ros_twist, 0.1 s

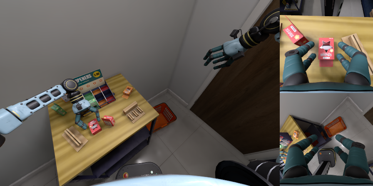R 531 -418 290, 39 25 -88, -14 -93 -33, 44, tips 19 -30 131, 19 30 132, -19 30 131, -19 -30 131. L 382 236 53, -57 -34 -75, -52 86 0, 58, tips 18 37 131, 19 -38 131, -19 -37 131, -19 37 131. Base. Camera 130 -9 575, 64 -7 -77, -10 -99 0

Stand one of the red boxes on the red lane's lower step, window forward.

right_twist: {linear: {x: 0.000, y: 0.000, z: 0.000}, angular: {x: 0.00, y: 0.00, z: 0.00}}
right_gripper: {position: 0.045}
right_thumb: {thumb_x: 0.000, thumb_y: 0.000, thumb_z: 0.000}
right_index: {index_x: 0.000, index_y: 0.000, index_z: 0.000}
right_middle: {middle_x: 0.000, middle_y: 0.000, middle_z: 0.000}
right_ring: {ring_x: 0.000, ring_y: 0.000, ring_z: 0.000}
left_twist: {linear: {x: 0.003, y: 0.002, z: -0.044}, angular: {x: 0.00, y: 0.02, z: 0.04}}
left_gripper: {position: 0.057}
left_thumb: {thumb_x: 0.005, thumb_y: 0.039, thumb_z: 0.004}
left_index: {index_x: 0.000, index_y: -0.050, index_z: 0.009}
left_middle: {middle_x: 0.000, middle_y: -0.055, middle_z: 0.009}
left_ring: {ring_x: 0.000, ring_y: 0.054, ring_z: 0.010}
cmd_vel: {linear: {x: 0.000, y: 0.000}, angular: {z: 0.00}}
